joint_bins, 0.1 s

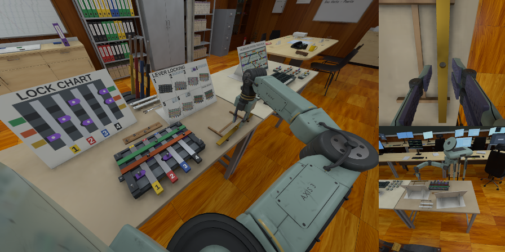R joints 38 100 -86 79 -81 96 63, 816 26 60, 0 0 -100, -35 -94 0, 35. Torso joints 621. Base. Camera 230 37 515, 65 32 -68, 44 -90 0

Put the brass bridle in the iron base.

128 127 127 129 127 127 128 74 128 128 128 128
